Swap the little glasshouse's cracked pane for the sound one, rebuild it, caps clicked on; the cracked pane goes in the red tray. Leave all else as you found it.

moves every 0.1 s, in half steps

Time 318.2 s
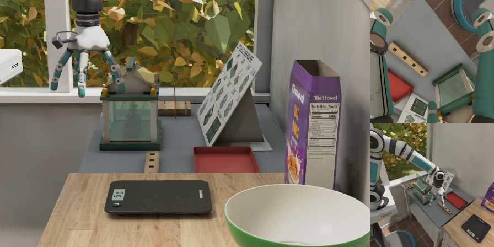C517 R446588635500600500508500600158t500410647i585472647m553573647r447573647l415472647e370473678

R497498499
Ri502499499l498499499
Ri510497495l490497495
Ri519494489l481494489
Ri518494489l482494489
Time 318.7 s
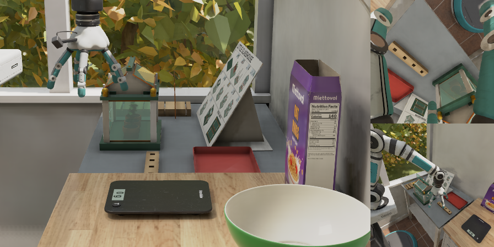C517 R446588635500600500508500600158t500410647i597468641m553573647r447573647l403468641e370473678

Ri516495489l484495489
Ri513496490l487496490
hold
hold
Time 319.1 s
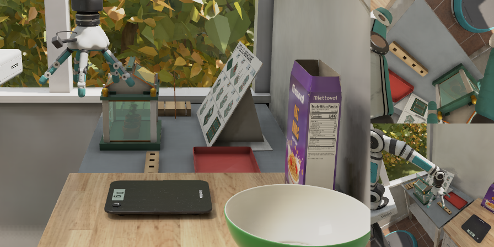C517 R446588635500600500508500600158t500410647i613463629m553573647r447573647l387463629e370473678

hold
R498496501
R498486501e500488500
R497472499e500472500
R497462499e500462500
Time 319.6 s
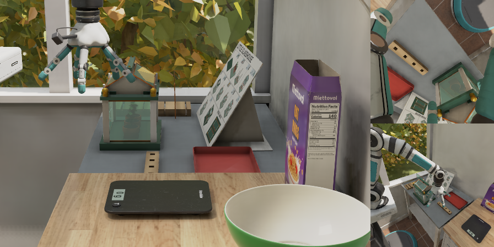C517 R446584635500600500508500600158t500410647i613463629m553573647r447573647l387463629e369470678

R497454499e498460501
R497450499e497460502
R497454499e498460501
R497460499e502460499
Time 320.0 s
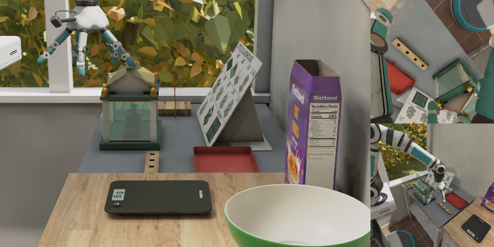C517 R446574635500600500508500600158t500410647i613463629m553573647r447573647l387463629e369461679

R499458498e500460500
R497460499e500462500
R498460501e500462500
R498462501e502462499
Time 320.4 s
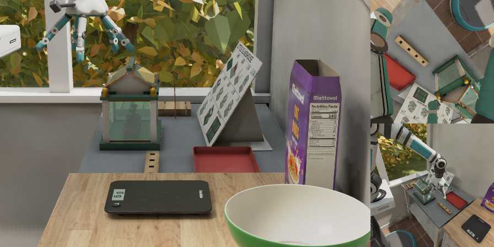C517 R446565635500600500508500600158t500410647i613463629m553573647r447573647l387463629e369452679

R497462499e502460499
R497458499e500460500
R497456499e498460501
R497460499e500460500
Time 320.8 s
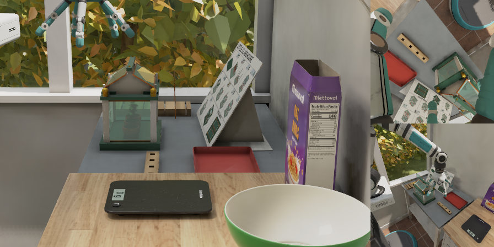C517 R446556635500600500508500600158t500410647i613463629m553573647r447573647l387463629e369443679

R497460499e502460499
R497462499e502460499
R497468499e503462498
R498480501e505472497
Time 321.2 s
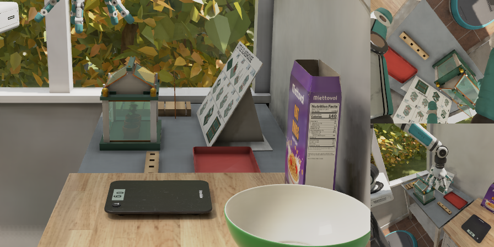C517 R446548635500600500508500600158t500410647i613463629m553573647r447573647l387463629e369434678

hold
R497498499
hold
hold
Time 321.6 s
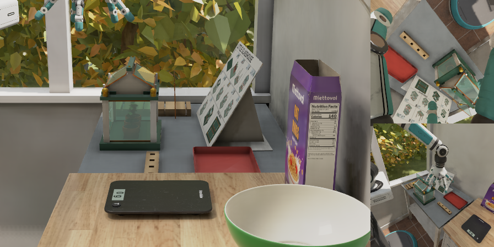C517 R446548635500600500508500600158t500410647i613463629m553573647r447573647l387463629e370433678

hold
R500504519500510500500t500503500m499498500r501498500
R503510540500520500500t500506500m497495500r503495500
R505514558500528500500t500509500m495493500r505493500
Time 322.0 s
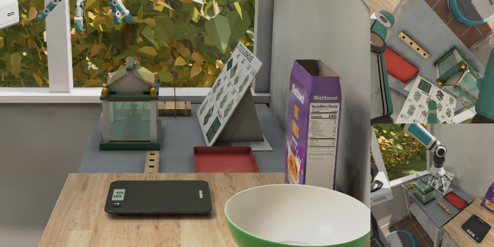C517 R447549641500600500519500598155t500414647i613463629m551569647r449569647l387463629e370433679

R507518569500534500500t500510500m494492500r506492500
R507522573500538500500t500510500m494492500r506492500
R508522570502538499500t500507500m493491500r507491500
R508520570501536497500t500506500m494491500r506491500
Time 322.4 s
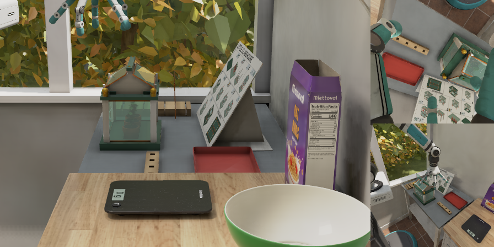C517 R449555657500600500546500589131t500426647i613463629m543559647r457559647l387463629e370433683

R506520571502536499500t500505500m494491500r506491500
R506520571502538499500t500506500m494491500r506491500
R508522570500538500500t500507500m493491500r507491500
R508520570500536500500t500507500m493491500r507491500
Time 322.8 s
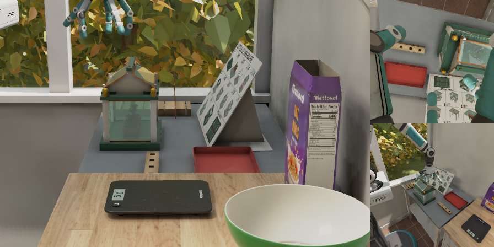C517 R451560673500600499569501572109t500433647i613463629m536549647r464549647l387463629e372433687

R508520570502536499500t500508500m493491500r507491500
R508520570502538499500t500508500m493491500r507491500
R506520571502538499500t500508500m493491500r507491500
R508520570502536499500t500508500m493490500r507490500
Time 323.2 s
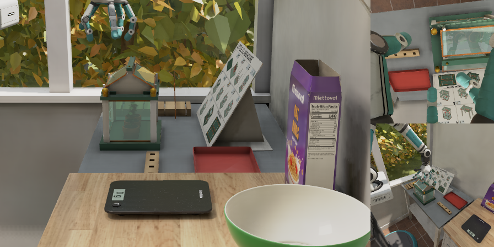C517 R453565690500600499587500549086t500443647i613463629m528539647r472539647l387463629e376434691

R507520569502536499500t500509500m493490500r507490500
R507520569502538499500t500510500m493490500r507490500
R508520570502538499500t500511500m493490500r507490500
R508520570502536499500t500511500m493490500r507490500
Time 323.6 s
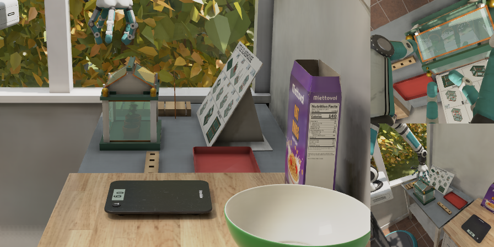C517 R456570706500600499598500522059t500455647i613463629m520527647r480527647l387463629e381436696

R506520567502534499500t500511499m493491499r507491499
R504516553502530499500t500511499m496495499r504495499
R502510538502522499500t500512500m497496500r503496500
R500504519t500512500m499498500r501498500
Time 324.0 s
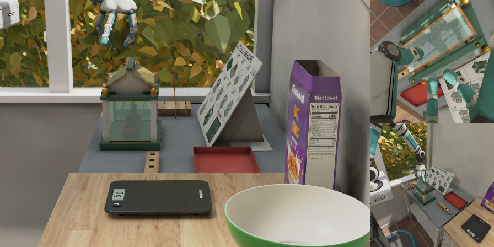C517 R457573716500600499600500503040t500467646i613463629m515521647r485521647l387463629e386439701

Rt500501500
Rt500503498i498501502m497496498r503496498l502501502
Rt500502500i499500500m499500500r501500500l501500500
R497498499500502500500t500502499m499499499r501499499
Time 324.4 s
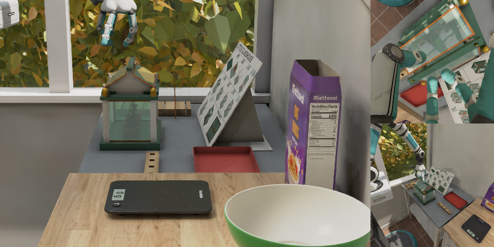C517 R457573717500600500600500502032t500473646i611464630m513518646r487518646l389464630e386439701

Rt500505499i498501502m498497499r502497499l502501502
Rt500508496i496501504m496493496r504494496l504501504 B503500500
R498498497t500509496i494502505m495493496r505493496l506502505 B511500500
Rt500497502i502499498m502503501r498503501l498499498 B519500500
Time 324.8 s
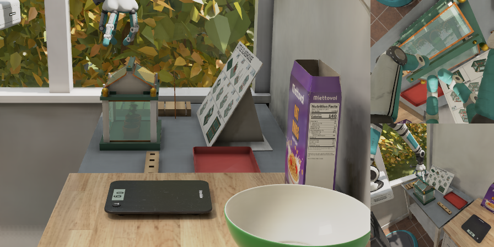C517 R458573717501600500600499502020t500480643i609465633m510513643r490514643l391465633e388439701

Rt500494504m504506503 B521500500
Rt500496502i504499497m502503502r498503502l496499497 B515500500
Rt500498501i502499498m502503502r498503502l498499498
Rt500501500m500500501r499501501
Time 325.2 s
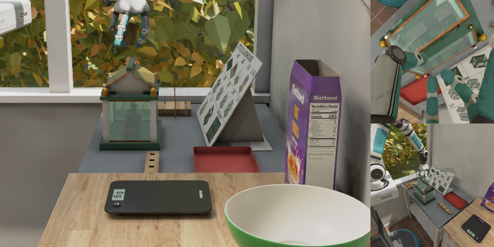C517 R466574716500600500600500502030t500475646i612464630m513518646r487518646l388464630e394439700

Rt500504499i498501502m499498499r501498499l502501502
Rt500501500i501500499m501501500r499501500l499500499
Rt500500501
hold
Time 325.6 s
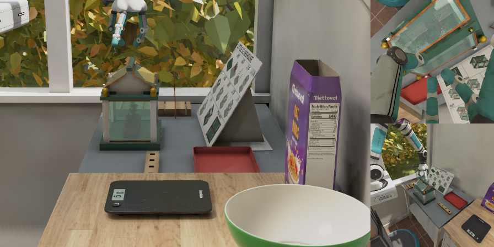C517 R465573716500600500600500502030t500476646i612464629m513518646r487518646l388464629e394439701

hold
hold
hold
hold
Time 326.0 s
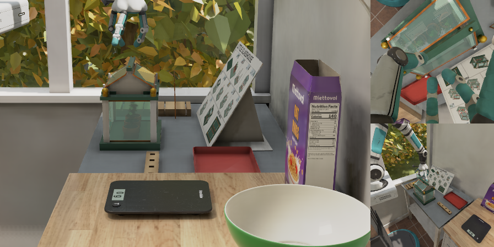C517 R465573716500600500600500502031t500476647i613463629m514519646r486519646l387463629e394439701

R499522498
R499544498
R500554500
R500552500
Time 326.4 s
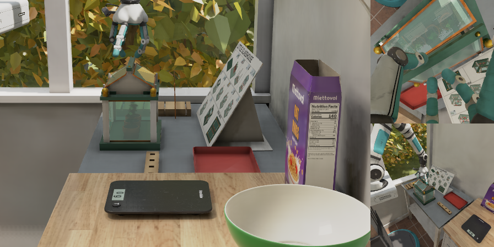C517 R465582717500600500600500502031t500476647i613463629m514519646r486519646l387463629e399442702

R499542498
R498528497
R496514498
hold
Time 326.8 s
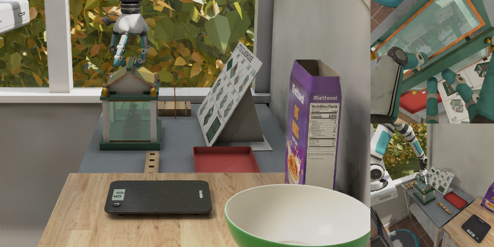C517 R466589717500600500600500502031t500476647i613463629m514519646r486519646l387463629e404446703

hold
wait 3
R497496495
hold
hold
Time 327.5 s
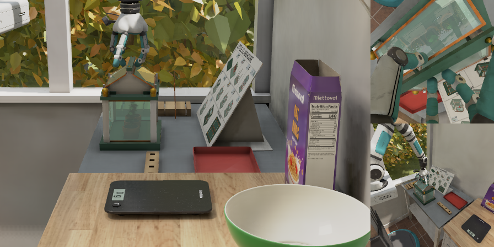C517 R465589716500600500600500502031t500476647i613463629m514519646r486519646l387463629e404445703

hold
R497498499t500504500m498498501r501498501
Rt500505500m497497501r502497501
Rt500506500m497496500
Rt500506500m496495500r504496500
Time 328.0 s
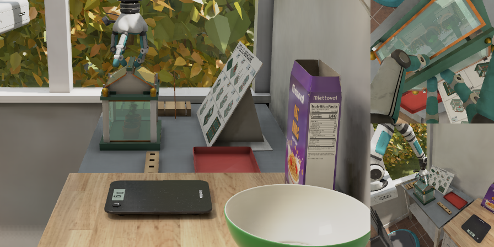C517 R465589716500600500600500502025t500481647i613463629m512517647r487517647l387463629e404445703

Rt500505500m497495500r504495500
Rt500506500m497495500
Rt500502499m499498499r504495499
Rt500503498m498497498r502497498
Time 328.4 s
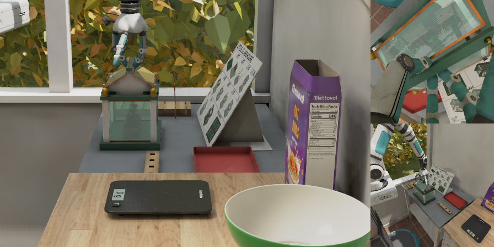C517 R465588716500600500600500502016t500484648i613463629m510514648r491514648l387463629e404445703

Rt500506496i497501503m496494496r503495496l503501503
Rt500510494i494502505m495492495r503493495l506502505
hold
Ri494502505l506502505
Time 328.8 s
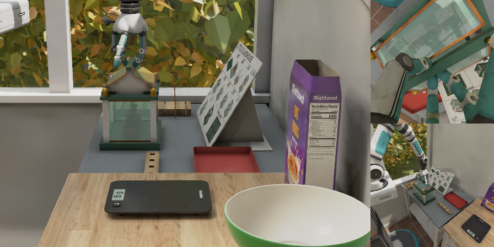C517 R465589716500600500600500502014t500485646i608465633m508513646r492513646l392465633e404445703

Ri494502505l506502505
Rt500509496i494502505l506502505
Ri494502504l506502504
R498492497i494502504m497492497l506502504
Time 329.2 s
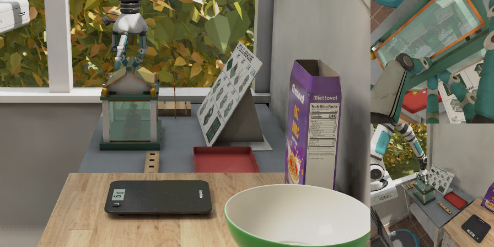C517 R465588716500600500600500502014t500485647i601467639m508513646r492513646l399467639e404445703

R496480498t500509495i494502504m498492496l506502504
R496472498i493502504l507502504
R497468495i493502504l507502504
R498472478502506499500
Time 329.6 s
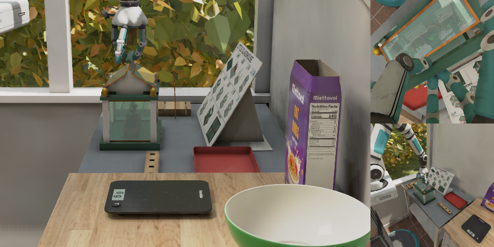C517 R465583716500600500600500501014t500485647i594469643m508512646r492513646l406469643e400443702

R499478452502516499500i495502503r502493497l505502503
R497486427502526499500
R496488409503532498500
R494488398503536498500
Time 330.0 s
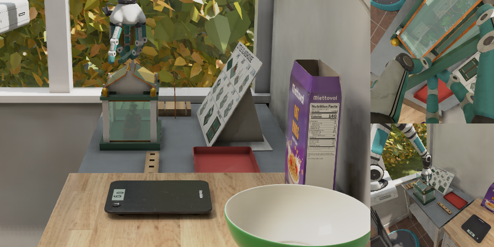C517 R465580699502600502598499480014t500485647i590471645m508512646r492512646l410471645e397440695

R495490395502536499500
R495494400501536497500
R496502404501536497500m499492497r501493497
R495514407501536497500
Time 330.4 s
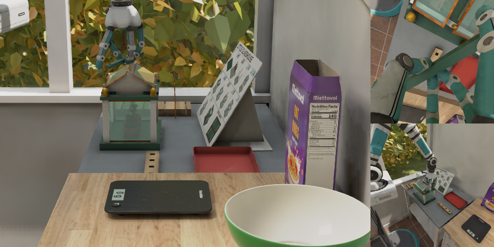C517 R465580677504600503588498453014t500485647i589471645m509512647r492512646l411471645e396440686

R497526410501536497500
R498538417502536496500
R495550423502538496500
R494560429501538497500
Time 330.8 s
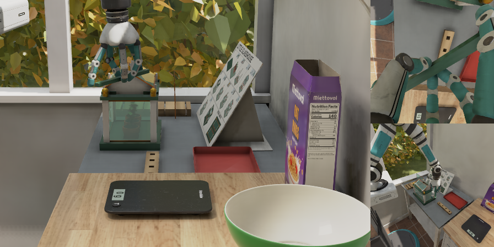C517 R464590659507600504571497430014t500485647i589471645m509512647r492512646l411471645e401444676

R496568432501536497500
R495576435501536497500
R495578435501536497500
R496578437502536496500
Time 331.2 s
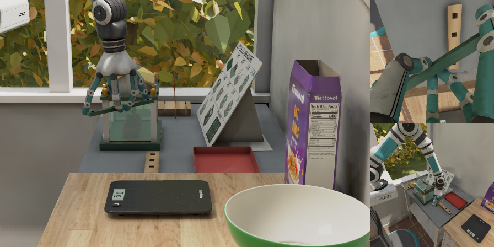C517 R464607644509600503549498413014t500485647i589471645m509512647r492512646l411471645e411455665

R496578437502536496500t500510494m499492496r500493497
R496578437501536497500
R496580437501536497500
R496578439502536496500
